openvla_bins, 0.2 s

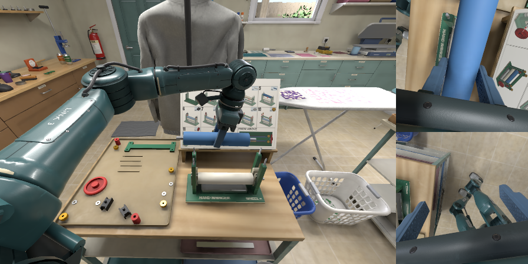R 391 126 205, 0 80 59, 42 54 -73, 110. L 62 21 513, -21 78 58, 2 -59 80, 43. Base. Head 21 36. Camera 579, 0 -80 -59

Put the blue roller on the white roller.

128 128 128 128 128 128 255 153 139 128 128 128 128 78 128 128 128 128 128
